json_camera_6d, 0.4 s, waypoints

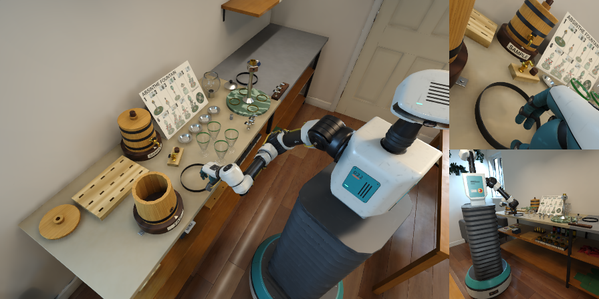R -80 142 1196, -16 55 82, -65 -68 33, 22, tips 15 28 124, 24 65 126, 6 65 125, -10 40 66, -22 39 59. Base. Camera 1857, 3 -67 -74
{"arm": {"position": [-0.080, 0.142, 1.196], "rotation": [-0.743, 0.478, -0.468, -0.650, -0.682, 0.334], "gripper": 0.022, "thumb": [0.015, 0.028, 0.124], "index": [0.024, 0.065, 0.126], "middle": [0.006, 0.065, 0.125], "ring": [-0.010, 0.040, 0.066], "little": [-0.022, 0.039, 0.059]}, "base": [0.000, 0.000, 0.000]}

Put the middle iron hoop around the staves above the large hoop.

{"arm": {"position": [-0.081, 0.183, 1.239], "rotation": [-0.749, 0.473, -0.465, -0.644, -0.686, 0.339], "gripper": 0.022, "thumb": [0.015, 0.029, 0.124], "index": [0.024, 0.066, 0.126], "middle": [0.006, 0.066, 0.125], "ring": [-0.010, 0.040, 0.066], "little": [-0.021, 0.039, 0.059]}, "base": [0.000, 0.000, 0.000]}
